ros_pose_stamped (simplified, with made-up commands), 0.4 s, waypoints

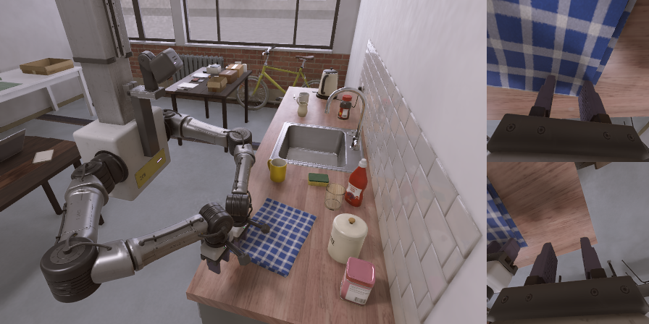R 490 -300 1029, 0 -1 -100, -22 -97 1, 38. L 496 -128 936, 0 0 -100, -23 -97 0, 38. Camera 711 -781 1722, -24 81 -54, 96 28 -1
right_pose: {position: {x: 0.4896, y: -0.3002, z: 1.0290}, orientation: {x: 0.994, y: -0.112, z: 0.000, w: 0.003}}
right_gripper: {position: 0.0380}
left_pose: {position: {x: 0.4960, y: -0.1275, z: 0.9363}, orientation: {x: 0.993, y: -0.115, z: 0.001, w: 0.000}}
left_gripper: {position: 0.0380}

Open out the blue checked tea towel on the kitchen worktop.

right_pose: {position: {x: 0.4895, y: -0.3002, z: 1.0286}, orientation: {x: 0.994, y: -0.106, z: 0.000, w: 0.002}}
left_pose: {position: {x: 0.4962, y: -0.1268, z: 0.9273}, orientation: {x: 0.994, y: -0.112, z: 0.002, w: 0.000}}
